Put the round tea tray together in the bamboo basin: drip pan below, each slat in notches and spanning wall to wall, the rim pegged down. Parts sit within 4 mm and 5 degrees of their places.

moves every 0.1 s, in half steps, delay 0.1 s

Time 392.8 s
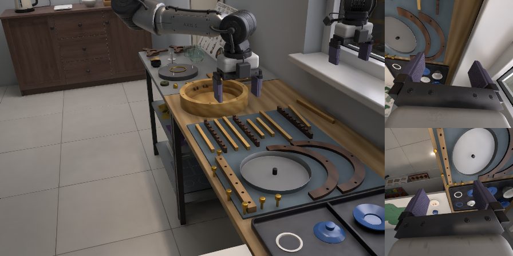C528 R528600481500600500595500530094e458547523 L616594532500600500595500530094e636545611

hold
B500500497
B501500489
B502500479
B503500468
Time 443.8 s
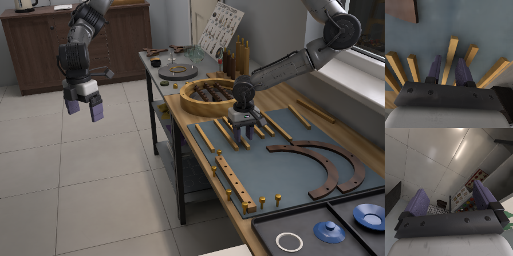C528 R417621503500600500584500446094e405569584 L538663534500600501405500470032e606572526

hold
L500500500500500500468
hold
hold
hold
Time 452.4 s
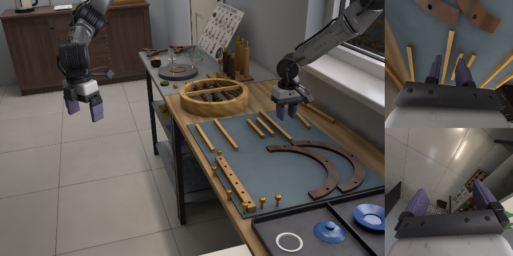C528 R417621503500600500584500446094e405568584 L576647544500600500404500471032e627541521

L501500497
hold
hold
hold
L498518505500498500500
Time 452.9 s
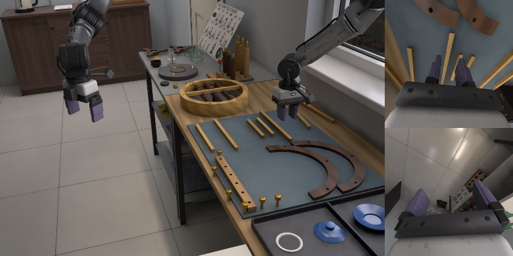C528 R417621503500600500584500446094e405568584 L576647543500600500404500471032e627541521

L497536510
L496554512
L497562510
L500556504
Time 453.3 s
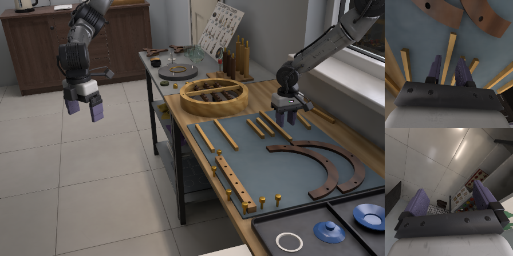C528 R417621503500600500584500446094e405568584 L575658545500600500405500470032e624549524

L501540502
L500520500
hold
L500500500
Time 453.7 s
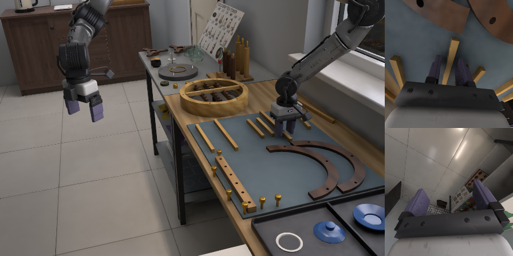C528 R417621503500600500584500446094e405568584 L575663545500600500405500470032e622553525

L500500500500500500468
hold
hold
hold
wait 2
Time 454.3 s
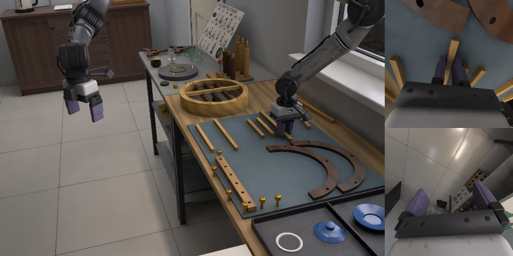C528 R417621503500600500584500446094e405568584 L575663545500600500405500470012e622553525

hold
hold
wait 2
L500478500
L498454501
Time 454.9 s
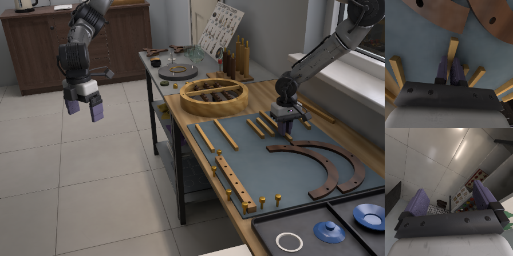C528 R417621503500600500584500446094e405568584 L575662545500600500405500470011e623552524

L492428507499506498500
L480414519500512500500
L459428538500524500500
L444454555500534500500
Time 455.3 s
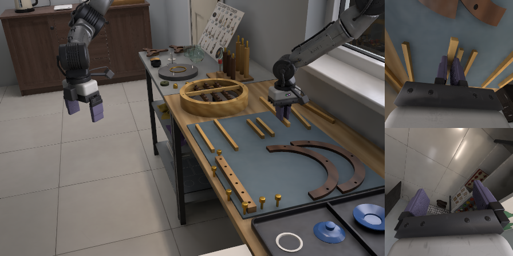C528 R417621503500600500584500446094e405568584 L571646549500600500402500479011e626545522

L433480564500538500500
L433494564500538500500
L432500562500538500500
L432500562502540499500
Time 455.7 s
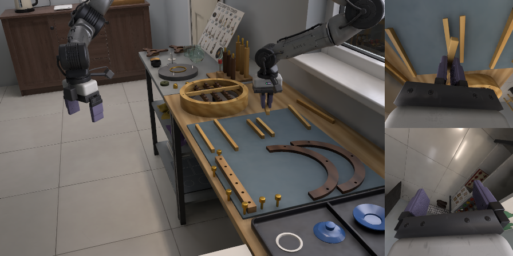C528 R417621503500600500584500446094e405568584 L557643563500600500400500508011e619559526

L433500564503540501500
L435500563501538502500
L435500563500538500500
L435500563500538500500
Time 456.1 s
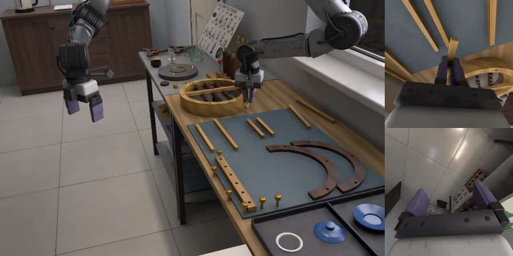C528 R417621503500600500584500446094e405568584 L543643576500600500407500536011e607574531

L433500564500540500500
L435500563500540500500
L434500561502538499500
L434500561502538499500
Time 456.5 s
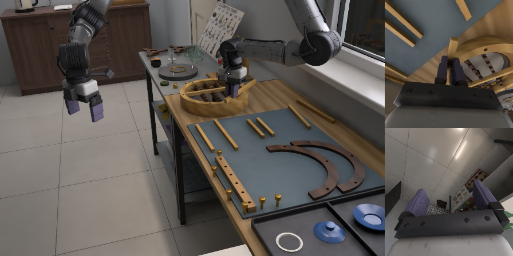C528 R417621503500600500584500446094e405568584 L529643589500600500421500561011e591586537

L434498561500538500500
L435498563500538500500
L435500563500540500500
L435500563500540500500
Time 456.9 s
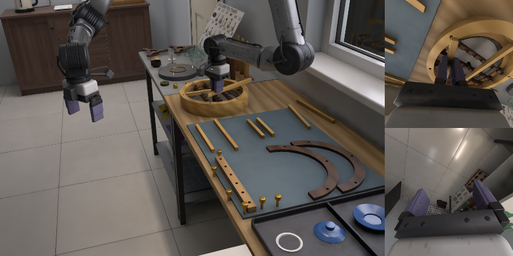C528 R417621503500600500584500446094e405568584 L515643602500600500442500581011e572595544

L435500563502538499500
L438500560502536499500
L448510549501530502500
L462518535501522502500
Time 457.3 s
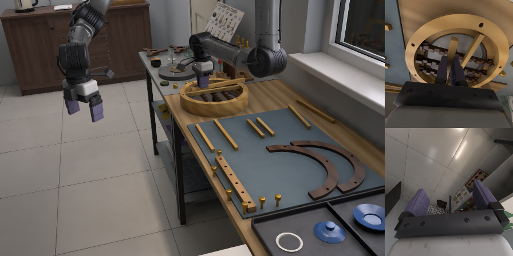C528 R416621503500600500584500446094e405568584 L501644614500600500465500594011e554598552

L481520518500512500500
L493516505
L502510499
hold
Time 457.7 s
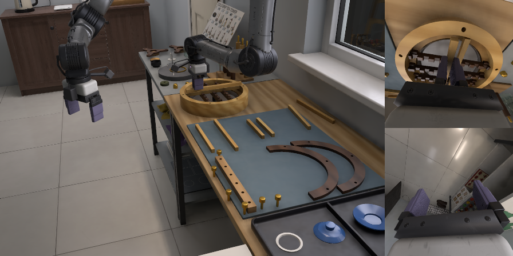C528 R417621503500600500584500446094e405568584 L499647617500600500470500595011e551599554

hold
L500500500
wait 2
L501502502
L503508503
L503516503
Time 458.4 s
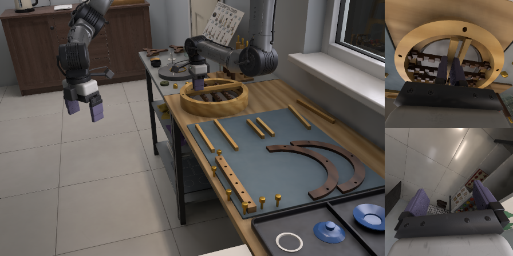C528 R417621503500600500584500446094e405568584 L499648617500600500470500595011e551599554

L503522501
L500522500
L498518501
L500514500
